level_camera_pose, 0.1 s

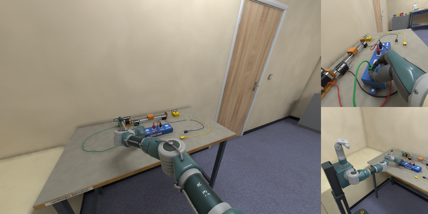R -155 464 656, -18 62 76, 93 -15 34, 2, tips 21 37 123, 16 62 126, 7 45 63, -10 43 56, -22 42 51. Base. Head -17 23. Camera 523, 0 39 92, 100 0 0
R461616414482562576593485534002t500500500i500500500m500500500r500500500l500500500 B500500500 E500500

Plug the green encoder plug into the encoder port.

R461619414483564575593485534000t499530486i505466483 E500499
